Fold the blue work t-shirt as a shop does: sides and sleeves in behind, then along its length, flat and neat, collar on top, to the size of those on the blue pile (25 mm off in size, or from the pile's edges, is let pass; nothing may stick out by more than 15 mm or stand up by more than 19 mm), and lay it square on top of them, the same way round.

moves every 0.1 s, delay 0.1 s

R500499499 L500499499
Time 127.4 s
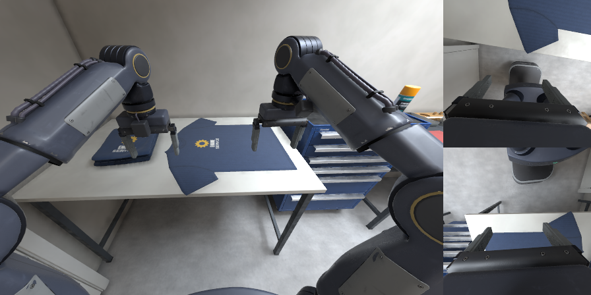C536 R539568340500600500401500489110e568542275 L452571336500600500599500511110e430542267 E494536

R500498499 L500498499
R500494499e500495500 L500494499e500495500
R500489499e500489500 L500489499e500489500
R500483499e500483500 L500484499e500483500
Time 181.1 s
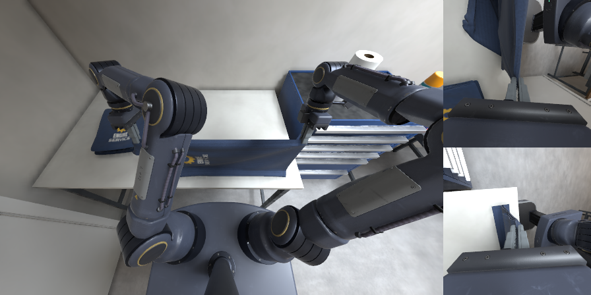C557 R578619330500594466501466406004e587542276 L420618330500594466499466406003e479550300 E500557

hold
hold
hold
hold
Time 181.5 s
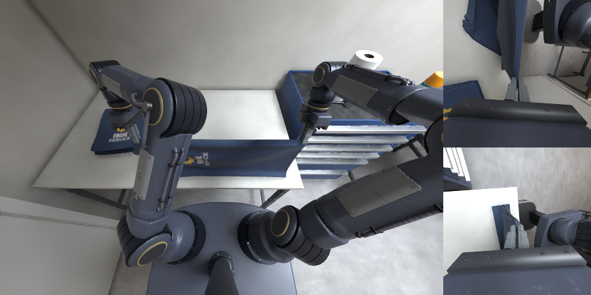C557 R578619331500594466501466406004e587542276 L420618330500594466499466406003e479550300 E500557

hold
hold
hold
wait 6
R500499494 L499500493
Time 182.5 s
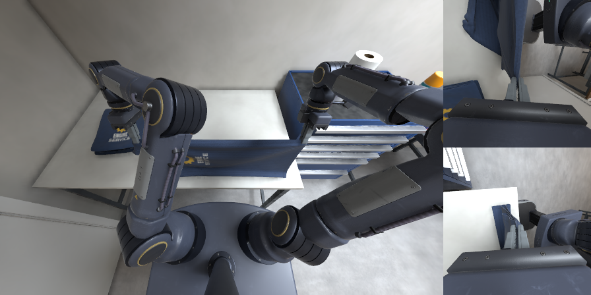C557 R578619331500594466501466406004e587542276 L420618330500594466499466406003e479550300 E500557

R500499488 L499500488e508503499
R500500483499500500500 L499500483499500500500e512507501
R500502481498500500500 L500501482498500501500e511506501
R500503481497500500500 L500503481497500500500e507502498
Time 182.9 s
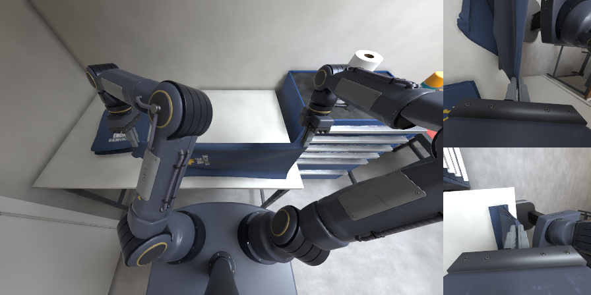C557 R578619326499594465501465406004e587540272 L420618325500594465500465406003e482551300 E500557

R500503483497500500500 L499504483497500500500
R499506490497500500500 L499506490
R499508498 L499508498498500500500
R500510510498500499500 L499510509497500500500
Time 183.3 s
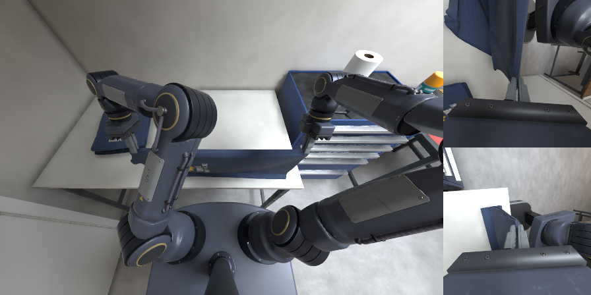C557 R578621321499592462501462408004e586539270 L420621321500593462500462407003e484552299 E500557

R500511518497500499500 L499511518497500500500
R499512525497500500500 L500512525497500500500
R499513529498500500500 L500514529498500500500
R500516530 L499517530
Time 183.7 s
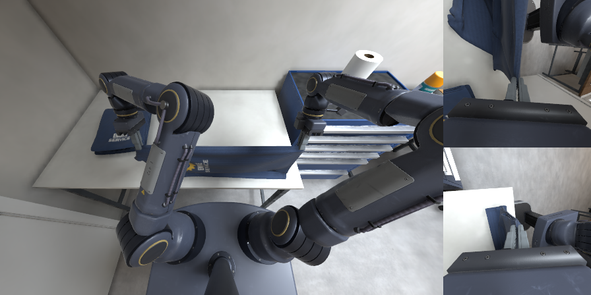C557 R578626329499591458501458409004e589543279 L420626329500591458500458409003e482556306 E500557

R499520529 L499520530
R499521527 L500521527
R500521526 L500521526
R500518521 L500518521
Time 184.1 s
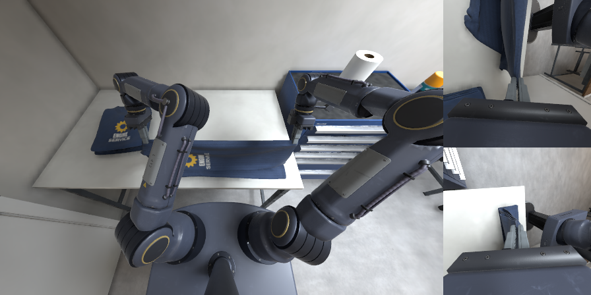C557 R578634341500591458501458409004e590551293 L420634341500591458500458409003e479563315 E500557

R499513515e504515517 L499514515
R499507507e503510510 L499507507
hold
hold
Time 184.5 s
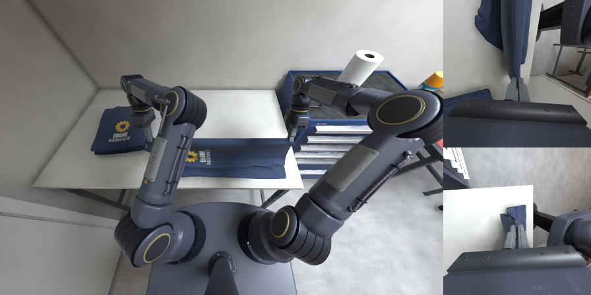C557 R577640347500591458501458409004e591557300 L420639347500591458500458409003e476568319 E500557

hold
hold
hold
hold
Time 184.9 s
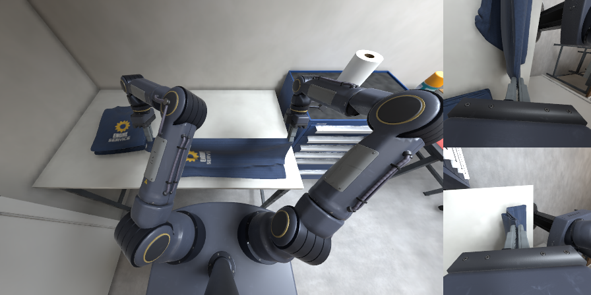C557 R577639347500591458501458409004e591556300 L420639347500591458500458409003e476568319 E500557

hold
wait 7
R500503500 L499503500
R500507501 L499507501
R500510502 L500511502
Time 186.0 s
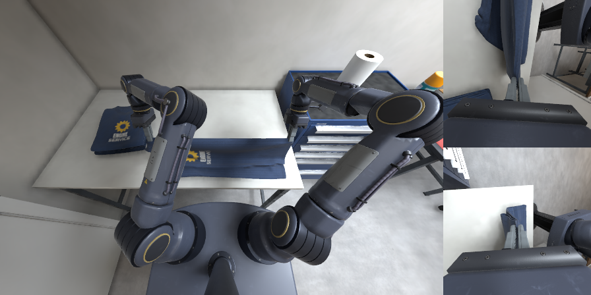C557 R577640347500591458501458409004e591557300 L420639347500591458500458409003e476569320 E500557

R500512503 L500512503
R500514504 L499514504
R499515505 L499515505
R499516506 L499517506
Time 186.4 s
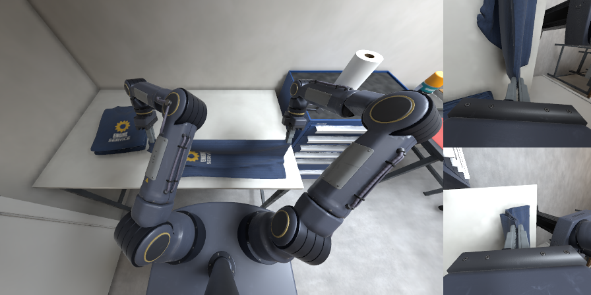C557 R577645349500591458501458409004e592559303 L420645348500591458500458409003e476571322 E500557

R500517508 L499517508
R500518510 L500518510
R499518511 L500518511
R499517512 L499518511
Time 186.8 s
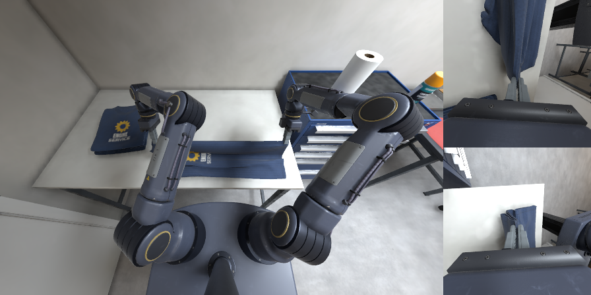C557 R577653352500591458501458409004e592564308 L420652352500591458500458409003e475576325 E500557

R499516513 L499517513
R500515514 L500516515500500500500
R500515516499500500500 L500515517
R500514519 L500514519499500500500
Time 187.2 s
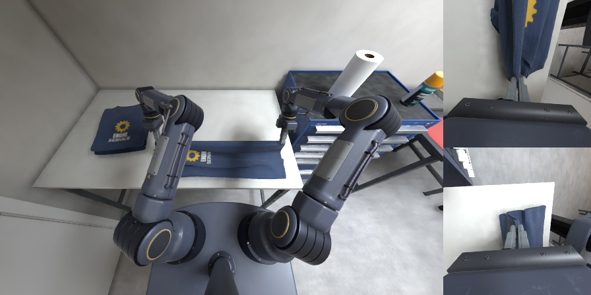C557 R577660358500591458501458409004e591571314 L420659358500591458500458409003e472582329 E500557

R499513521 L500513521
R499511522 L500512521
R499511521 L499511521500500500500
R500512520499500500500 L499512520
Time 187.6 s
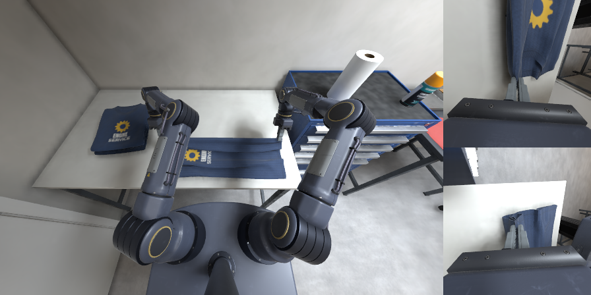C557 R577666367500590457501457410004e588580321 L420665366500590457500457410003e467590333 E500557

R500512518 L500512518499500500500
R499511516 L500511517
R499511515 L500511515
R500511514499500500500 L499511514
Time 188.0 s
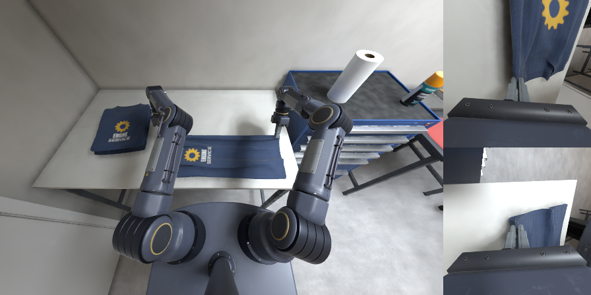C557 R577671375500590456501456410004e583590328 L420670375499590455499455410003e460598336 E500557

R500510513 L500510512
R500508511 L500509511499500500500
R500507509 L500508509
R500506507 L499506507
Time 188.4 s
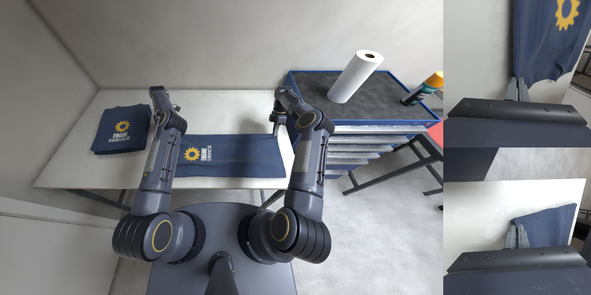C557 R577675381499589455501455411004e578599332 L420675381499589455499455411003e453605337 E500557

R499505505 L500504506
R500502503 L500502502
R500500500
hold
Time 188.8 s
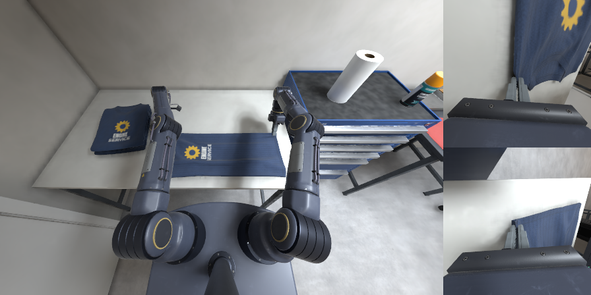C557 R577677384499589455501455411004e575605334 L420677384499589454499454411003e448610338 E500557

hold
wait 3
R499500497
hold
hold
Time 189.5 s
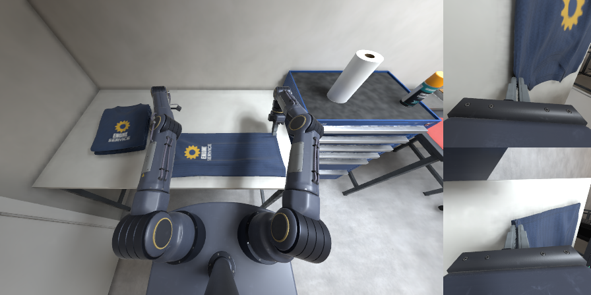C557 R577678384500589455501455411004e575605334 L420677384499589455499455411003e448610338 E500557

hold
hold
L500500500501500500500
R500499499 L500500501
R500499499501500500500 L500500502502500500500
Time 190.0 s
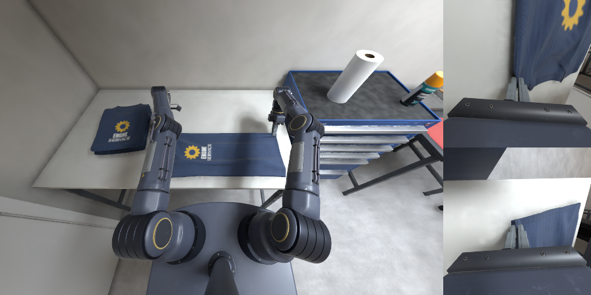C557 R577678384499589455501455411004e575605334 L420677384499589455500455411003e448610338 E500557

R500499499 L500500502503500500500
R500499499502500500500 L500499503504500500500
R500500500 L500500503503500500500
L500500503503500500500
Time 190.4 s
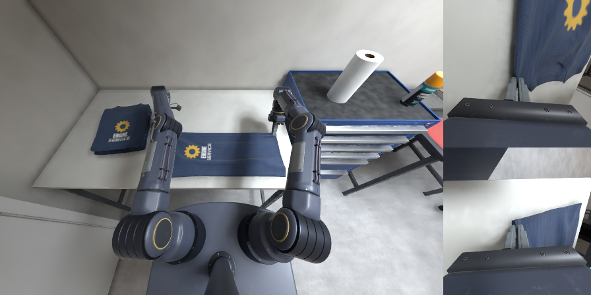C557 R577678384499590457501457410004e576604334 L420677386499591459500459409003e449609338 E500557

R499500499501500500500
L500499500
hold
R500499499
